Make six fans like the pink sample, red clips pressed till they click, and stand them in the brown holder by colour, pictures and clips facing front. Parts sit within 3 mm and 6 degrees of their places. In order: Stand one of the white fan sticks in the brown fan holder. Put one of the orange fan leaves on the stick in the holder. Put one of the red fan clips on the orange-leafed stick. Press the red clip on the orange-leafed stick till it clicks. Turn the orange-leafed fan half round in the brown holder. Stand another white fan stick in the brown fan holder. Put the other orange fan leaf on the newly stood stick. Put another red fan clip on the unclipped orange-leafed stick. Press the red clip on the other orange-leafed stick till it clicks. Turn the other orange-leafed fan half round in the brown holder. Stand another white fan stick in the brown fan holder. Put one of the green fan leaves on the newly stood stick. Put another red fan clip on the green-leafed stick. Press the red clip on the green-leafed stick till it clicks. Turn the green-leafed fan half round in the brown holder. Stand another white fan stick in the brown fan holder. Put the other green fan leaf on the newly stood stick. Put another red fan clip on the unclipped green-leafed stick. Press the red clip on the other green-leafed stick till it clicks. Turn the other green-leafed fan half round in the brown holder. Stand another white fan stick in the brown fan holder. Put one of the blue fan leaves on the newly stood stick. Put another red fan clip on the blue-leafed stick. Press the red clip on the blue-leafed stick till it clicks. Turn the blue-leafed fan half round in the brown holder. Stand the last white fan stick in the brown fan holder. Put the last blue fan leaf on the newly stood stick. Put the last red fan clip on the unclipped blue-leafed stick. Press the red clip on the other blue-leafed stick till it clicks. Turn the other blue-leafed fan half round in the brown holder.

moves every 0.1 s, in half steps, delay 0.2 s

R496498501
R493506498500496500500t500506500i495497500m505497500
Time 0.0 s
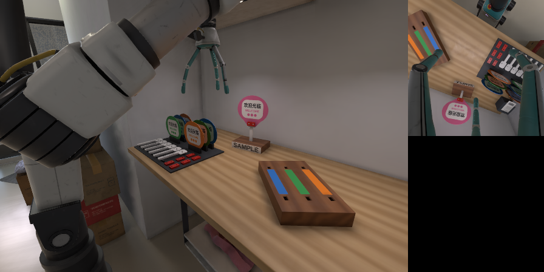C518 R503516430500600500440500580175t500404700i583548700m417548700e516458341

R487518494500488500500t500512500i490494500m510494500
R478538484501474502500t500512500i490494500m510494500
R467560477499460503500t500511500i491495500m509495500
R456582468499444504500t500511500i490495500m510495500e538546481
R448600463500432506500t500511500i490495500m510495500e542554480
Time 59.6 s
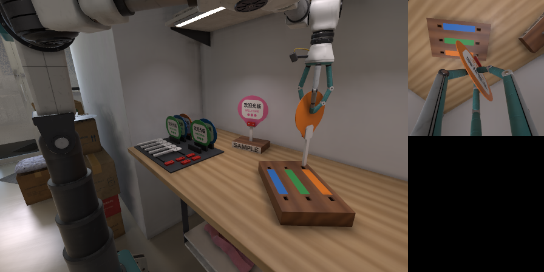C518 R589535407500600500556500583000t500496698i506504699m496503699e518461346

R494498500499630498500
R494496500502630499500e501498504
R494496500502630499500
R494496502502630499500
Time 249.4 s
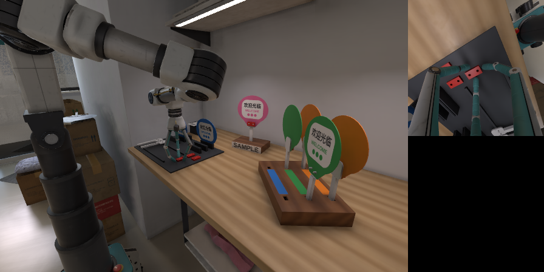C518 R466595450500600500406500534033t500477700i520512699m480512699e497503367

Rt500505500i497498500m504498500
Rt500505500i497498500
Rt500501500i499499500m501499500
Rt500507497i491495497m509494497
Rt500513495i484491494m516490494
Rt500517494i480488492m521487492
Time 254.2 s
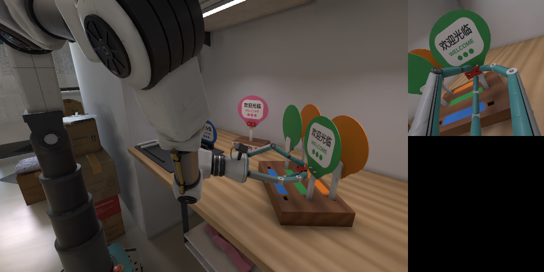C518 R561566361599509496490587451021t500483699i514509698m485509699e483490306

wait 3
R508498499501500497500
R520498497499502496500
R527498497
R525498498
R520498497499500498500t499510497i490493496m515490494
R516498499
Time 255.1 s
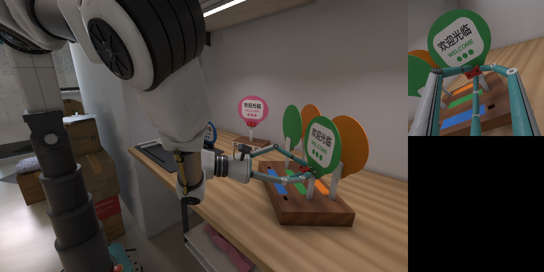C518 R564566360600508495491587451021t500483699i514509698m485509699e484491307

hold
hold
hold
hold
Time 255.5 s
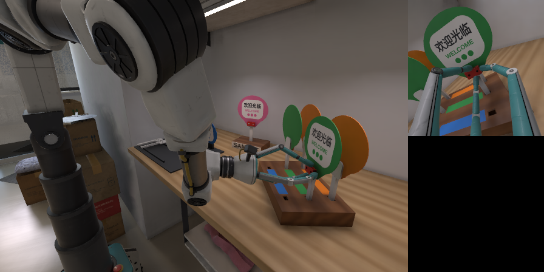C518 R567566360600507495492586450021t500483699i515508698m485509699e484491308

hold
hold
hold
hold
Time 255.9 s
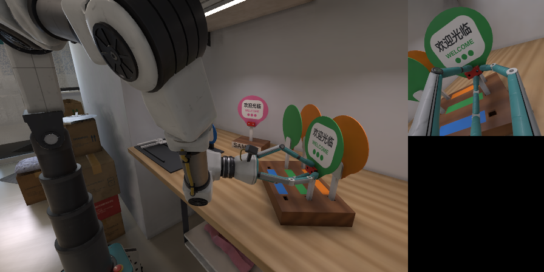C518 R567566360600507495492586451021t500483699i515508698m485509699e484491308

hold
Rt499507498i492496497m511492495
Rt500502499i497498499m504497498
Rt500499500i501500500m499500500
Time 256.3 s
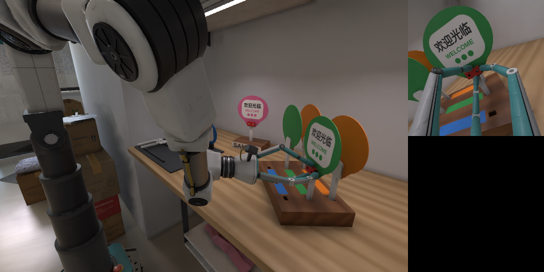C518 R567566360600507495492586451021t500483699i515508698m485509699e484491308

Rt500499500i501500500m499501500
Rt500498500i502501500m499501500
Rt500498500i502501500m498501500
Rt500497500i503502500m497501500
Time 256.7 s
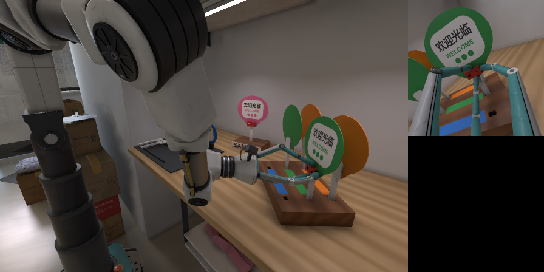C518 R567566360600507495492586451025t500481699i516509699m483510699e484491308

Ri502501500m498501500
Rt500498500i502501500m498501500
Rt500498500i502501500
Rt500498501i502501501
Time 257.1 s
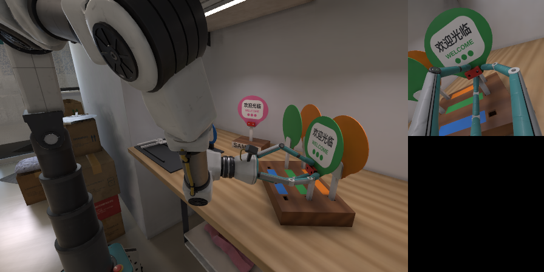C518 R567566360600507495492586451031t500478699i519511699m481511699e484491308

hold
hold
Rm499500501
R485496501
R467496503
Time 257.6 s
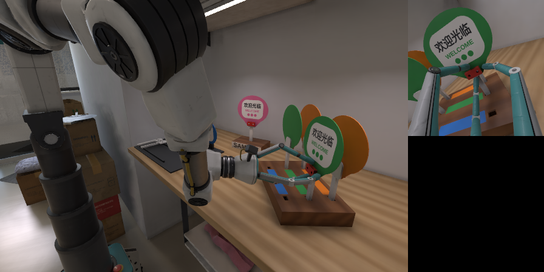C518 R567566360600507495492586451035t500476700i521512700m480512699e484491308

R446494501503502503500t500496500i503502500m496502500
R431490496511506509500m497502500
R438486485522512522500i503502500
R460480467537518534500
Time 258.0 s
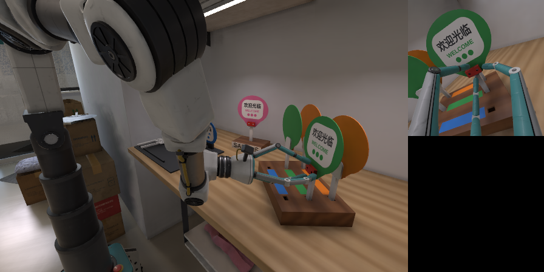C518 R564566360600508495491587451037t500475700i522512700m478512700e484491307

R485476456547524546500
R506474448556528553500
R513472445559530556500
R516474442561530558500
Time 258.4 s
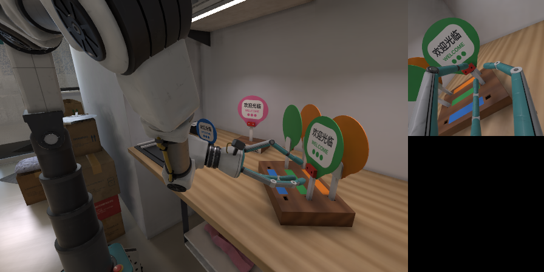C518 R557565355597524490474590466043t500472700i524514700m476514700e480484300

R516474442561530558500
R516474440561530558500e418444432
R516474440561530558500e425452445
R517474437561530558500e435464456
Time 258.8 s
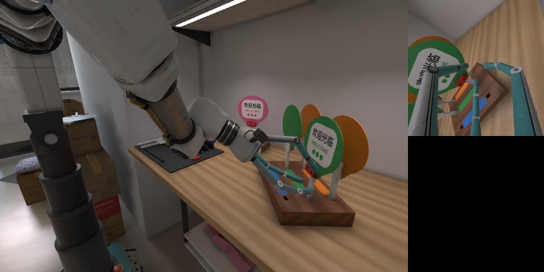C518 R559564346582556487444583502044t500472700i525514700m476514700e469471288

R520476439561530556500e452470470
R522478440559530556500e471482482
R525480443558528554500
R528484446558528554500
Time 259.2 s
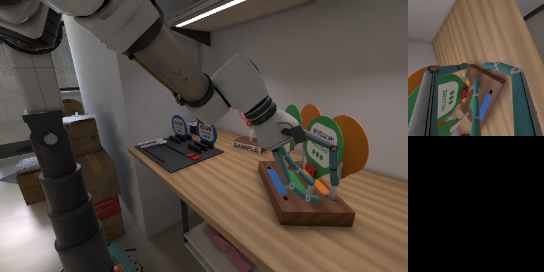C518 R560563337559581498425556536044t500472700i525514700m476514700e459464280

R530486452558528554500
R534486463559530556500
R535484480561530558500
R536480501562530559500
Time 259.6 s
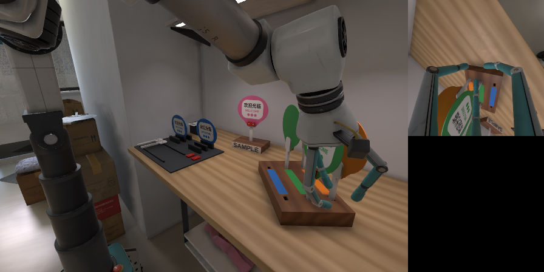C518 R564562328535592517422518560044t500472700i525514700m476514700e458464280

R533478523561528558500
R527480550557526551500
R520490573548522543500
R510502594530514528500
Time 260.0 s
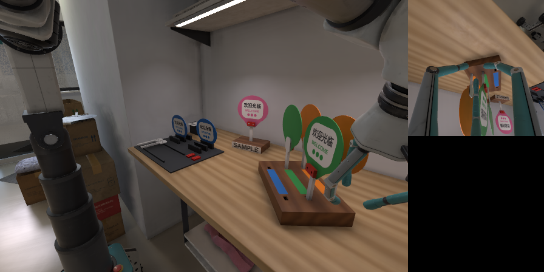C518 R569560327511589544434473571044t500472700i525514700m476514700e471469289

R501516605516508516500
R497526611
R496528607
R496526594
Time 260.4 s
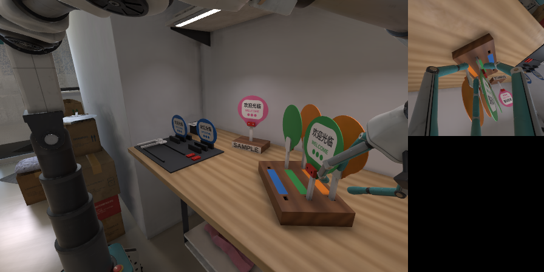C518 R571559341500579561449448568044t500472700i525514700m476514700e481473300

R496520577
R496516558
R495510542
R496506527
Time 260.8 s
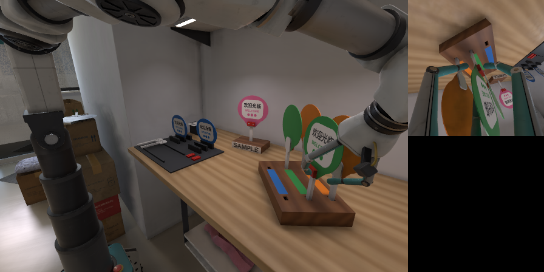C518 R571564356499579561450447568044t500472700i525514700m476514700e484475303

hold
hold
hold
hold
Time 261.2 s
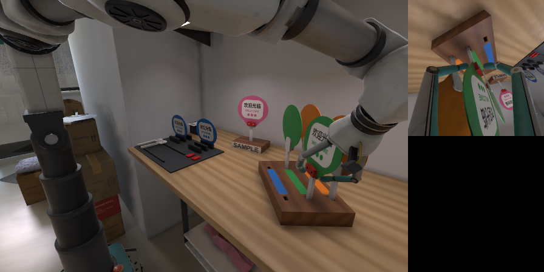C518 R571566361499579562450447568044t500472700i525514700m476514700e485476304

hold
R494494502
hold
hold
R494494500
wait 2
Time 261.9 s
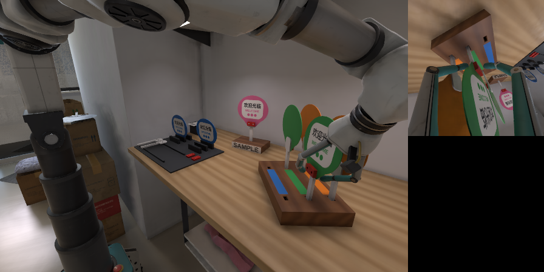C518 R571566362500579562450447568044t500472700i525514700m476514700e485476304

hold
R496496501t500502500i499499500m501499500
Rt500506500i495497500m505497500
hold
Rt500506500i495498500m505497500
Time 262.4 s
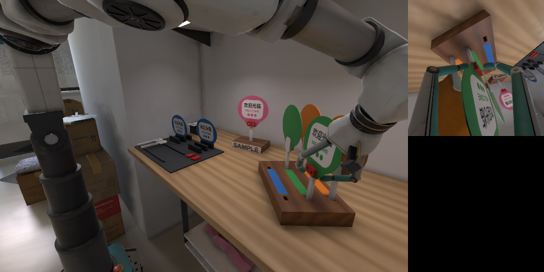C518 R571565361500579562450447568042t500473700i524514700m476514700e484476304

Rt500506500i495497500m505497500
Rt500506500i495497500m505497500
Rt500506500i495497500m505497500
Rt500506500i495497500m505497500
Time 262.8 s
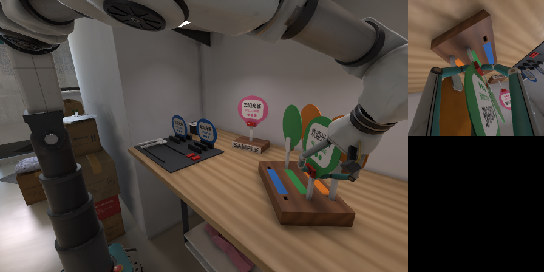C518 R571565362500579562450447568026t500482700i517510700m483510700e484476304

Rt500506500i500500499m506497500
Rt500500499i500500499m506497499
Rt500499499m506497499
Rm506497499
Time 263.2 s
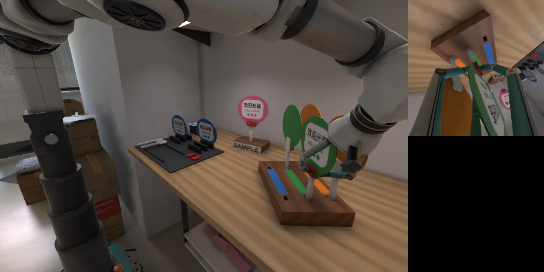C518 R571565362499579562450447568018t500488700i517510700m488506700e484476304

hold
Ri499500500m506498500
Rm506498500
hold
Rt500511496i483491494m515493492
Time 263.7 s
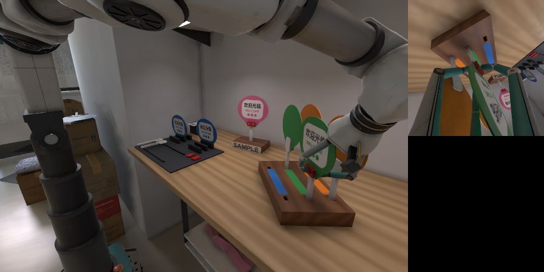C518 R571565362500579562450447568017t500486699i518510700m492503700e484476304

Rt500527489i464479483m533482480
Rt500538480i448470468m548475465
Rt500535481i448471467m548477465
Rt500535482i449471468m548476465
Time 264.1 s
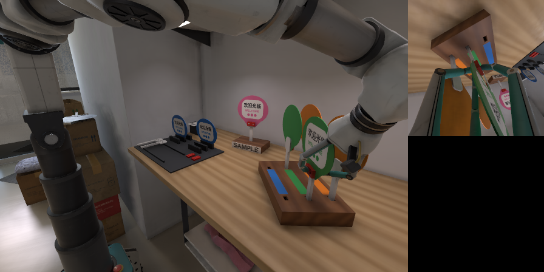C518 R571565362500579562450447568009t500492697i517509699m496499698e484476304

Rt500533483
hold
hold
R494496500500502500500t500522490i466479483m534483480
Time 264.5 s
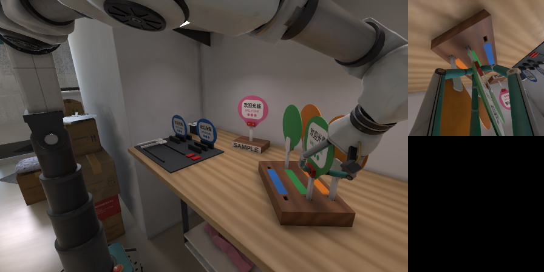C518 R571566362500579562449447568006t500495695i515510699m496498698e484476304

R494496500500504500500t500505498i491495497m508496496
R492496501500506500500t500499500i501500500m499500500
R492496501500508500500t500499500i501501500m499501500
Rt500499500i501501500m499501500
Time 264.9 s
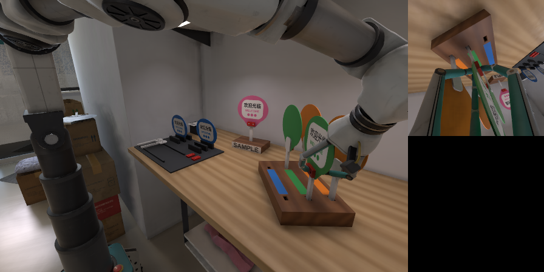C518 R571566362500579562450447568007t500494695i515510699m496499698e484475303

R494496502500506500500t500498500i501501500m499501500
R494496502500506500500t500491501i505503500m493505500
R494494502t500486503i506503500m488509501
R495480504489504499500t500488503i504502500m489509501
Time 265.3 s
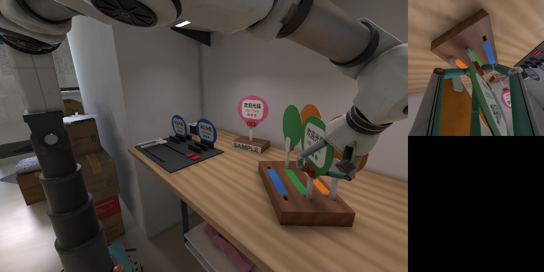C518 R571565362502579562452446570012t500491696i518512699m493501699e483475302

R496462506477502501500t500495502i500499500
R495438510461500503500i497498500
R496422514448500502500i498498500m504499500
R497410516440500503500t500504500i495497500m505498499e525484530
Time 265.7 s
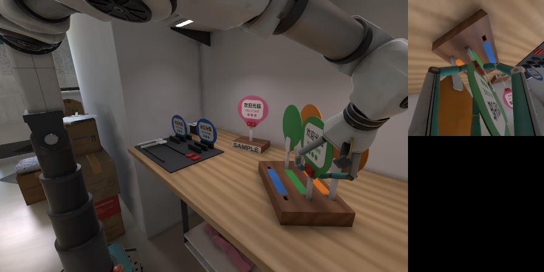C518 R571564362503581558454449573034t500477699i523514699m482510700e482474300

R499408515435500502500i491495500m505497499e536482545
R499408515437500502500t500504500i496498500m503498500
R500414513440500503500t500504500i496497500
R497430509452502501500i498498500
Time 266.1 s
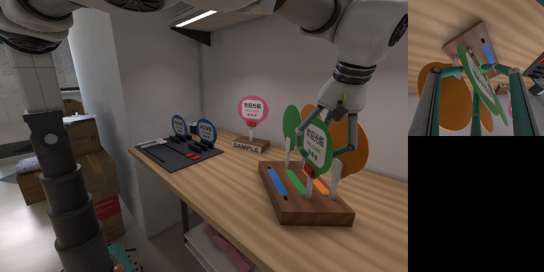C518 R570553362501594533455471584024t500481699i517510699m486508699e484471303

R496448508463502502500t500503499i493496498m506497498
R497468503t500501501i499499500m501500500
Rt500503499i496498498m505497498
Rt500509497i490494496m511494496
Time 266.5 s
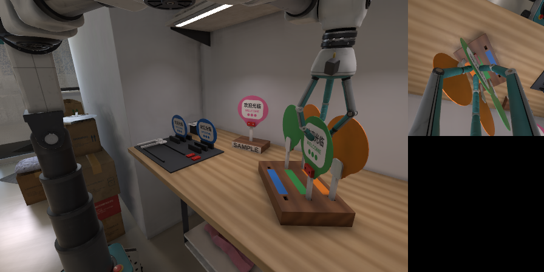C518 R570542362500600505455496589016t500485699i512507699m488507699e489469311

Rt500503500i497499501m503498501
Ri504503502m500500502
Rt500499502m495504502
Rt500503501
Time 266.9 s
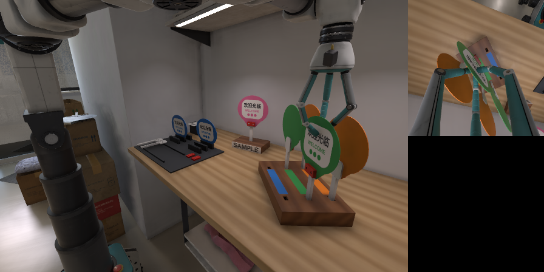C518 R571540362500600501456499590002t500491697i507504697m495502697e491469313

Rt500504500
Rt500505500
Rt500505500
Rt500501500i499499500m501499500
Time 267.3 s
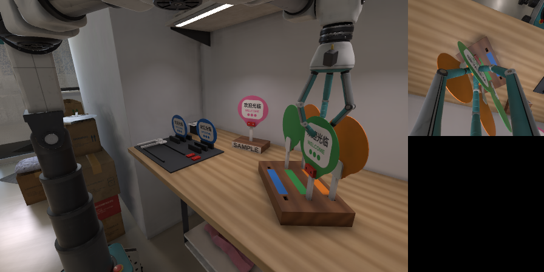C518 R571540362500600501455499590010t500492699i512507699m490506699e491469313

Rt500507497i489493496m511493496
Rt500502500i499499500m501499500
Rm503498501
Rt500498501
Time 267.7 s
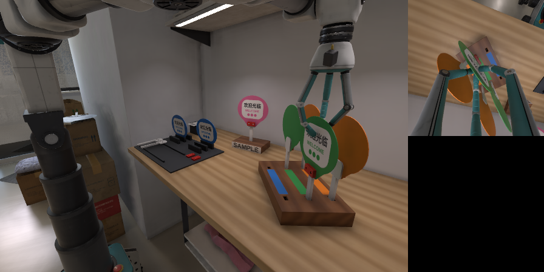C518 R571540362500600501455499590003t500496699i510506699m492505699e491469313

Rm504497500
Rt500502499i499499500m503498499
Rt500511496i490494496m511494495
Rt500518493i481489492m520489490
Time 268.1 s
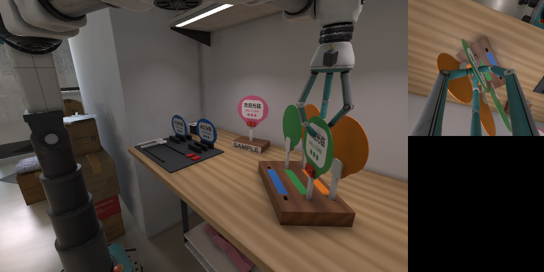C518 R571540362500600501455499590004t500495700i510506699m494503700e491469313

Rt500520491i478487489m524486487
hold
hold
hold
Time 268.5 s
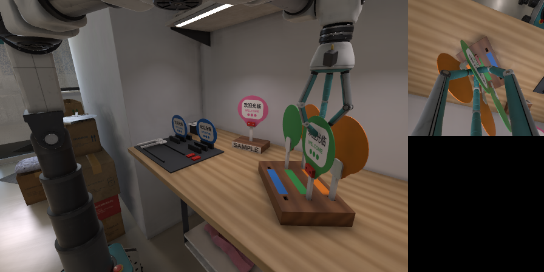C518 R571540362500600501455499590000t500499698i507505698m496505699e491469313

R496476501
R496456501
R496436501
R494432500500502500500
R494446500500512500500
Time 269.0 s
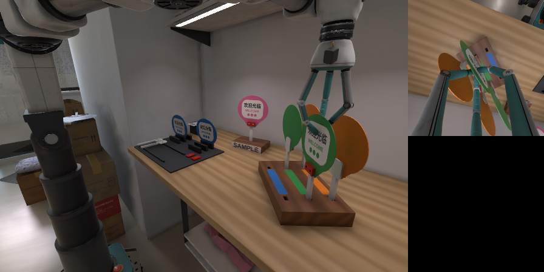C518 R571538362500600501455499590000t500499698i507505698m496505699e491468313

R492466501498528501500
R487482500498554501500
R481492500498580501500
R471494501500602500500
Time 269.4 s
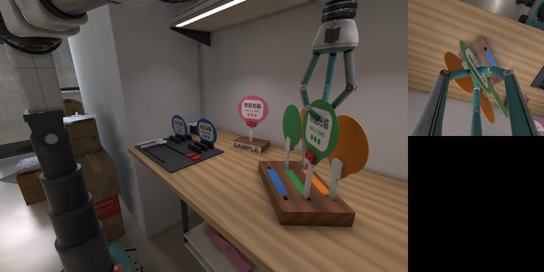C518 R570529362500600501460499592000t500499698i507505698m496505699e491467314

R462496500500616500500
R456496500500624500500
R454496501500628500500
R456496502500630500500
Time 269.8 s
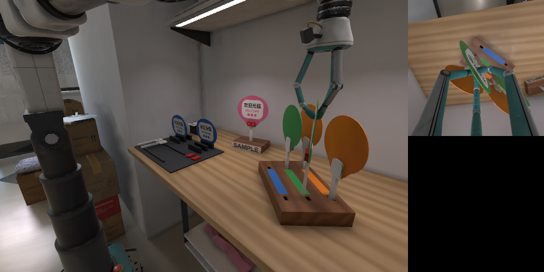C518 R567529362500600500507500600000t500499698i507505698m496505699e490467311

R463498502501630502500
R475496502501630502500
R488496502501630502500
R504496501500630500500
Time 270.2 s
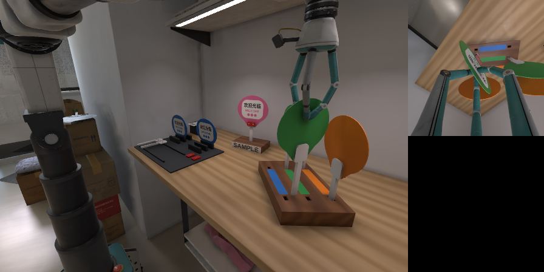C518 R561529362500600500570500572000t500499698i507505698m496505699e487468307

R517498501500630500500
R529496499500630500500
R535496499500630500500
R535496499500628500500
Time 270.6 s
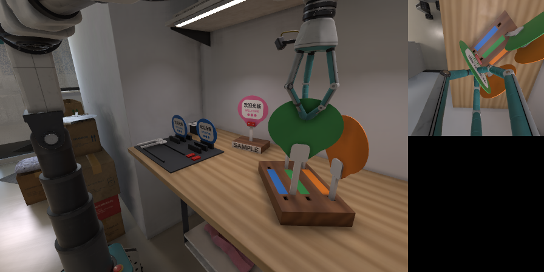C518 R561529362500600500600500510000t500499698i507505698m496505699e487468307

R534496499499624498500
R525496500499610498500
R515496501499594498500
R507496502499570498500
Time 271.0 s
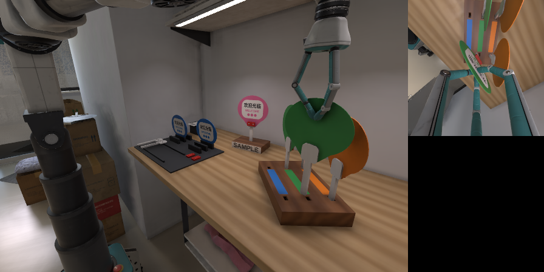C518 R567529362499600500583501444000t500499698i507505698m496505699e490469312

R503496501499550498500
R498496501499528498500
Re501474504
Re501474502
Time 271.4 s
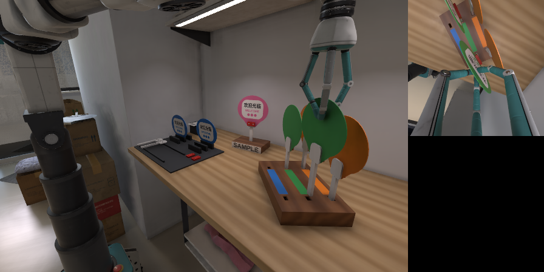C518 R569529362500600500550500414000t500499698i507505698m496505699e491469314

R496496501500502500500
hold
R496496499
hold
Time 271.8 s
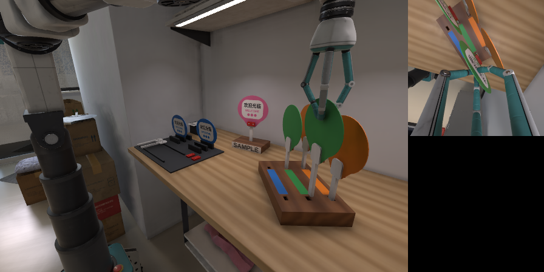C518 R570529362500600500545500411000t500499698i507505698m496505699e491467313

hold
hold
hold
hold
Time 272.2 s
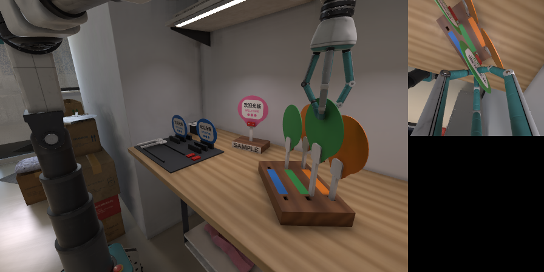C518 R570529362500600500545500411000t500499698i507505698m496505699e491466313

R497502505499502503500
R498510507497504505500
R499516509
R497518505497502503500
R496522501
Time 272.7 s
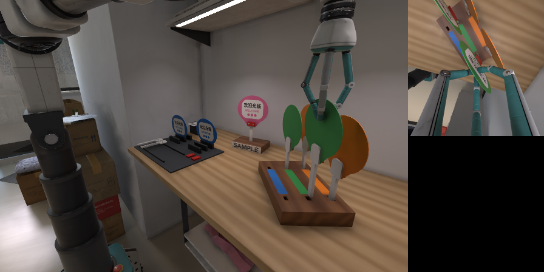C518 R570530362498600499544500410000t500499698i507505698m496505699e491466314

R496526499
R496532501
R496536501
R496532501
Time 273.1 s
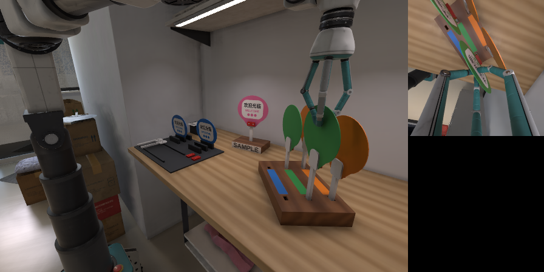C518 R570534363497600498543499410000t500499698i507505698m496505699e492467316

R496526501
R496516499
hold
hold
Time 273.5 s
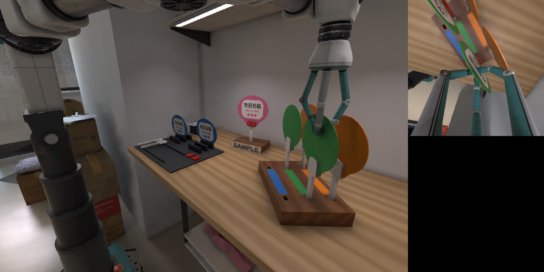C518 R570539363497600498543499410000t500499698i507505698m496505699e492468316

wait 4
Rt500515494i482489492m520486490
R498498501500498500500t500503497i492495496m508493495
R498498501500496500500t500490500i503501500m495501499
Rt500486501i507504501m490504500
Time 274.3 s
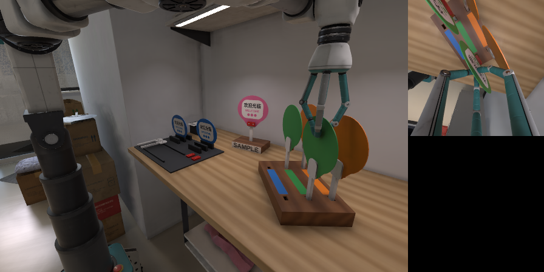C518 R570540363497600498543499410000t500499698i507505698m496505699e492469315

R496496501i508505502m491505501
Rt500493501
Ri502501501
hold
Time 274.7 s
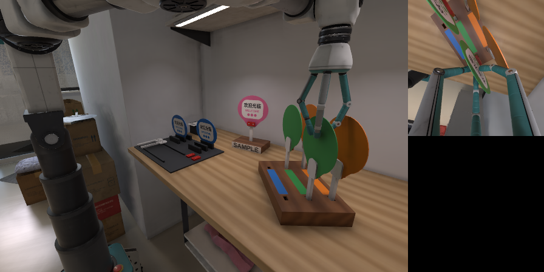C518 R570540363497600498545500411019t500485699i514508699m487508699e492469316

Ri499499500
Rt500501500
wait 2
R496476501t500496500i503502500m497502500
R496454501t500496500
R496424501
R495410504500498500500t500498500i502501500m498501500
